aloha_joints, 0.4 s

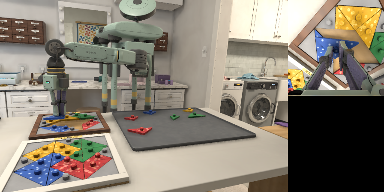R joints 24 100 89 67 81 95 46, 558 -535 74, 0 1 -100, -67 75 1, 13. Torso joints 606. Base. Camera 1373 -589 293, -86 47 -19, 47 88 4
[0.424, 1.742, 1.558, 1.173, 1.416, 1.657, 0.809, 0.10, 0.606, 0.000, 0.000, 0.000]

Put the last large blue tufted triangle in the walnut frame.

[0.456, 1.728, 1.571, 1.162, 1.426, 1.635, 0.723, 0.00, 0.606, 0.000, 0.000, 0.000]
